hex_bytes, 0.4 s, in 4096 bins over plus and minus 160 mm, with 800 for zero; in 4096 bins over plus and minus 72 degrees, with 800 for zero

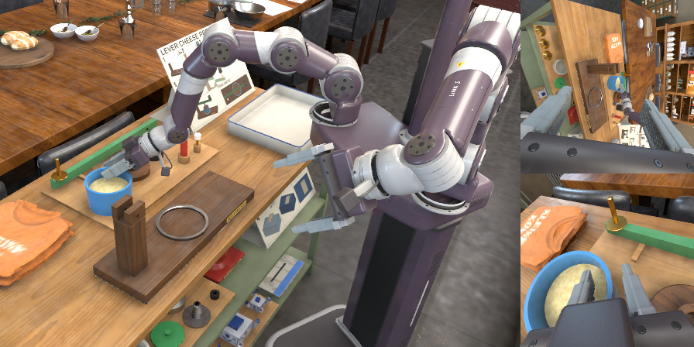R -346 864 1171, -82 54 -20, -16 11 98, 41. L 95 493 638, -73 59 35, -35 -76 55, 94. Base. Camera 947, 5 58 81, 100 -9 0

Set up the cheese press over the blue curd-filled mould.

7FF8048028008057FEFE3800800800800800800000800800800
